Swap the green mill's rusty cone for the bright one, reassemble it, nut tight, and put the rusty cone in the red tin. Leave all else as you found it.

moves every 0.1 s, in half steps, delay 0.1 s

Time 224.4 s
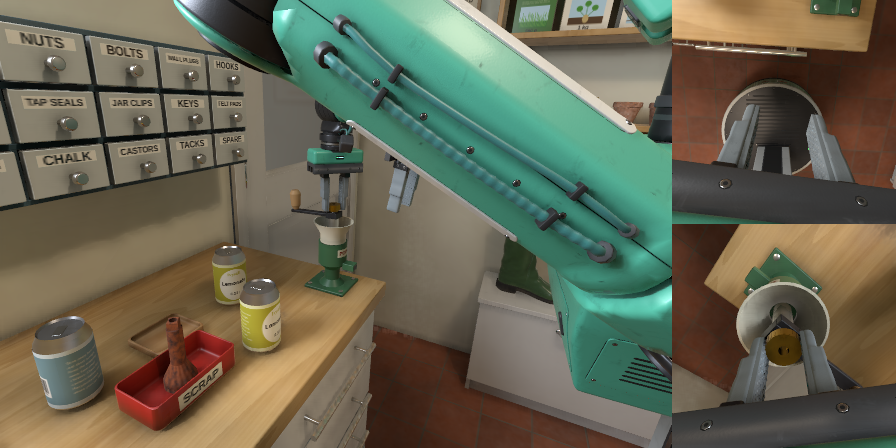C519 R501555442500600500402500482028e579477487 L530541401487599508554500584042e492478316

R506498495498614500500
R504498496498612500500
R504498496500602500500
R504498498500564500500
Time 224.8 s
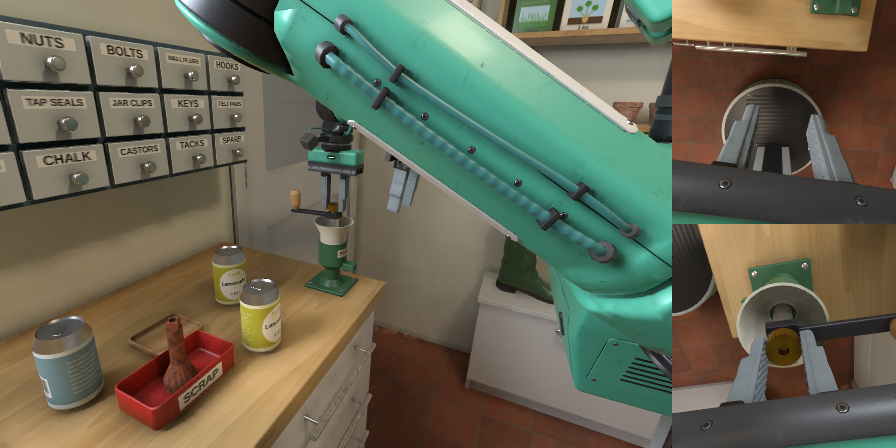C519 R501555441500600500420500559028e580471482 L530541401487599508554500584042e492479316

hold
R502498498500504500500
hold
hold
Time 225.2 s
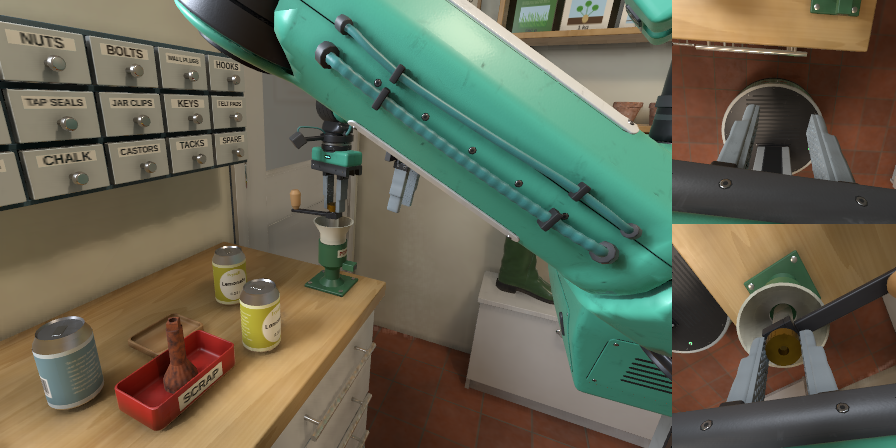C519 R502555441500600500432500574028e580470481 L530541401487599508554500584042e492479316

R502498498500454500513e495514509
R502498496500406500500
R502498496500386500500
R502500500500384500500
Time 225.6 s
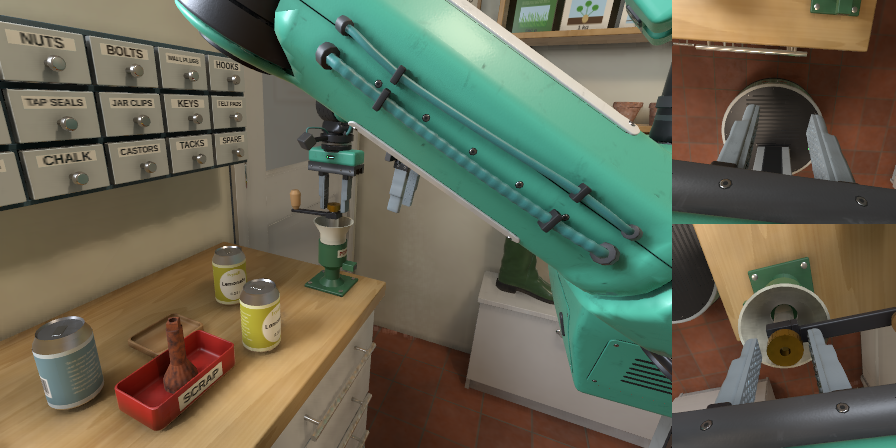C519 R502555441500600500404500529041e580474485 L530541401487599508554500584042e492479316

R502500500502386500500
R502498498502384500500e492532519
R502498496500384500500
R502498498500384500500
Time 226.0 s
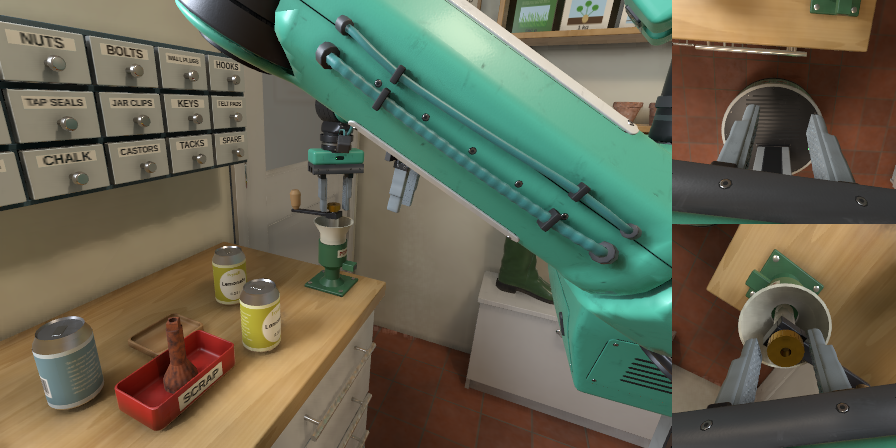C519 R501555441500600500414500449041e579481490 L530541401487599508554500584042e492479316

R502498500500384500500e492532517
R502498498500386502500
R502498496500386502500
R502500498502386500500
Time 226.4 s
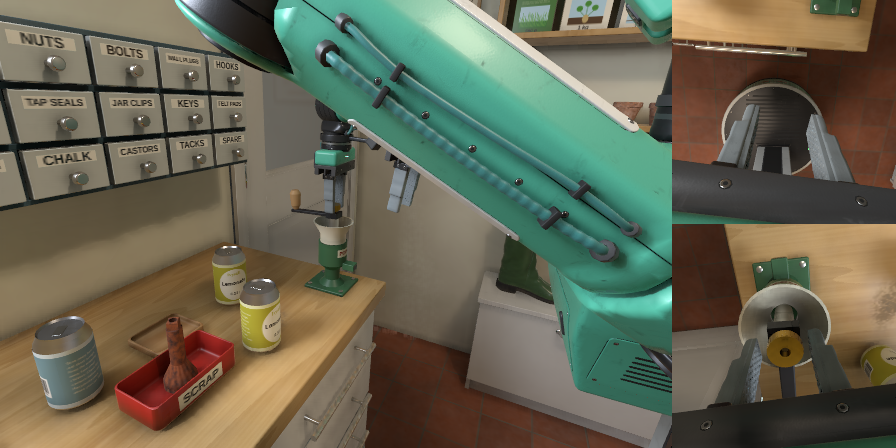C519 R502555441500600500480500402041e578488494 L530541401487599508554500584042e492478316

R502498498502384500500e491526507
R502498498500384500500
R502498498500384500500
R502498500500386500500e493524507
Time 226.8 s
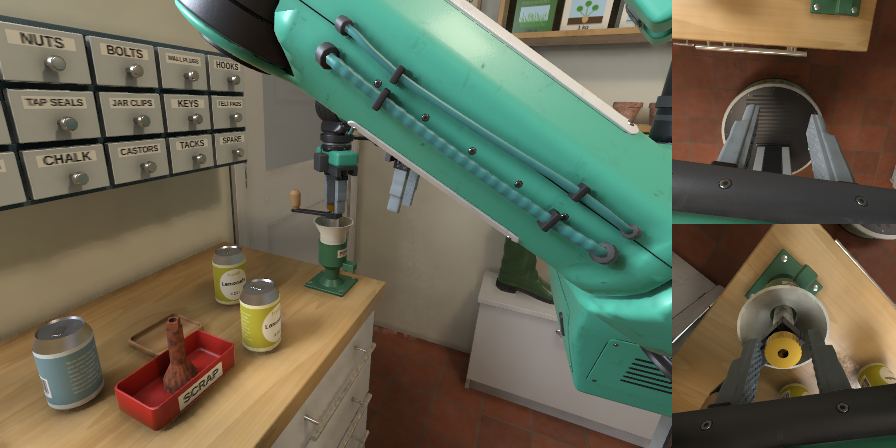C519 R502555441500600500560500420041e576494496 L530541401487599508554500584042e492479316

R502498498500386500500
R502498498502386502500
R502500498502386502500e492522505
R502498498500384500500
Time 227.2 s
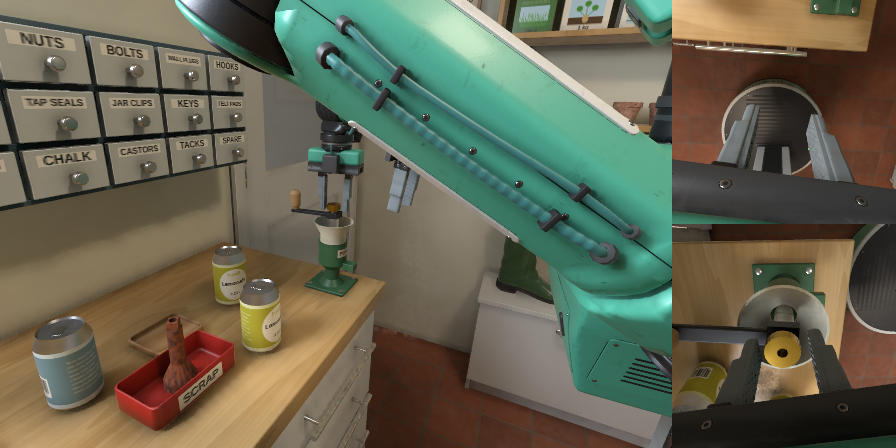C519 R502555441500600500599500490041e576498497 L530541401487599508554500584042e492479316

R502498498500384500500
R502498498500386500500e492520503
R502500498502384500500
R502498498502386500500
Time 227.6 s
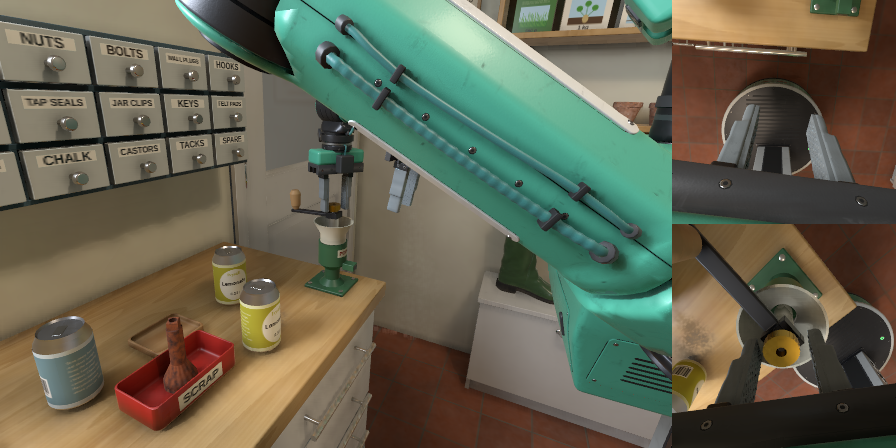C519 R502555441500600500574500567041e575502498 L530541401487599508554500584042e492479316

R502498496502384500500
R502498498500384500500e492518501
R500498498500388500500
R502498498500404500460
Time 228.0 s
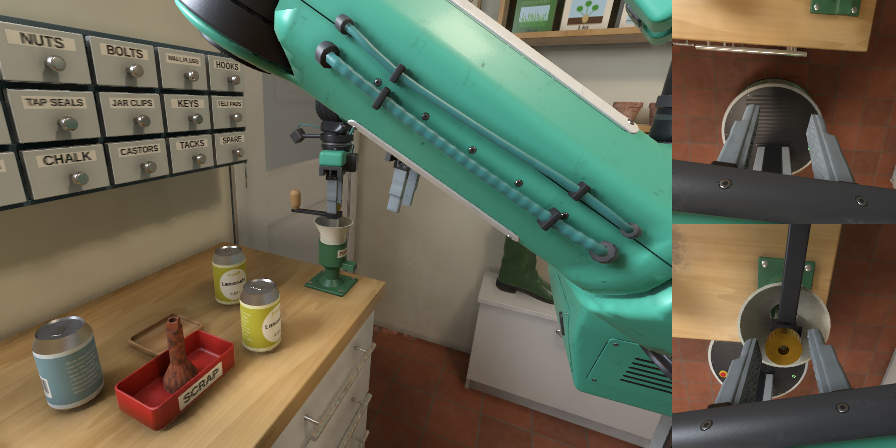C519 R502555441500600500500500600041e574507499 L530541401487599508554500584042e492478316

R502498498500480500500
R502500498500564500500e500488496
R502500498500606500500
R502498498500614500500
